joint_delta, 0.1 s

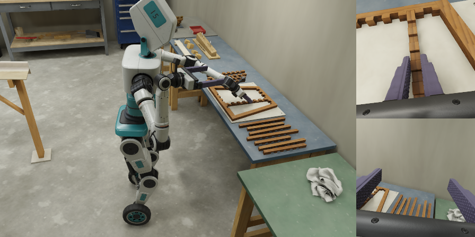R joints 34 56 46 128 -88 89 11, 392 -354 493, 90 43 -7, 43 -90 -1, 128. L joints 72 15 -84 53 -151 57 71, 769 180 23, 72 20 -66, 26 -97 -1, 19. Torso joints 384. Base. Camera 171 -1591 1130, 5 81 -58, 100 -3 4

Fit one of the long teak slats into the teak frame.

R500500499499500499500500 L507500483499509495508510 B500500500
